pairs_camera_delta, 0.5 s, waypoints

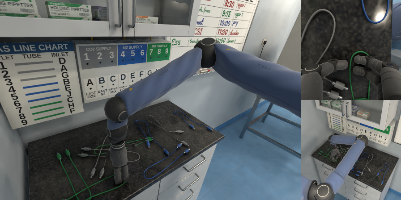R -144 340 706, -7 88 47, 40 46 -80, 14, tips 0 -19 159, 15 17 160, -15 17 160. Base. Camera 644, 7 -88 -47

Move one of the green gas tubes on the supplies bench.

position x=+0 y=+4 z=+1 rotation rx=+0.0 ry=-0.1 rz=+0.2 grip=-5 thumb thumb_x=+0 thumb_y=+4 thumb_z=+0 index index_x=+0 index_y=-3 index_z=+0 middle middle_x=+0 middle_y=-3 middle_z=+0 | base forward=+0 left=+0 turn_left=+0.0
